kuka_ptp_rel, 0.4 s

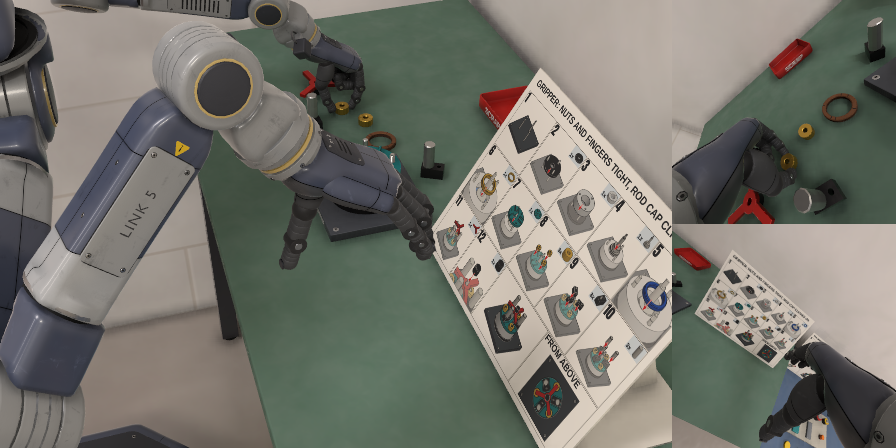R joints 90 71 -50 118 77 -99 15, 375 -379 327, 0 0 -100, 100 0 0, 96, tips 15 -12 123, 21 106 124, 4 106 125, -13 107 122, -28 104 102. L joints 64 54 -91 74 44 -44 19, 571 336 15, 0 0 -100, -100 0 0, 9, tips 15 -30 124, 16 -65 125, 6 -44 69, -10 -40 61, -21 -40 55. Torso joints 657. Base. Camera 199 -973 865, 20 74 -64, 96 -28 -2

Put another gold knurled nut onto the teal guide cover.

R: PTP_REL {A1 0.05, A2 -0.03, A3 0.01, A4 0.02, A5 0.02, A6 0.00, A7 -0.04}
L: PTP_REL {A1 0.45, A2 1.00, A3 0.81, A4 3.07, A5 -0.20, A6 -2.83, A7 1.29}
L: GRIP(0.0)
L: SET_middle({middle_x 0.1, middle_y -0.1, middle_z -3.5})
L: SET_ring({ring_x 0.2, ring_y -0.6, ring_z -3.9})
L: SET_little({little_x -0.7, little_y -0.5, little_z -2.5})
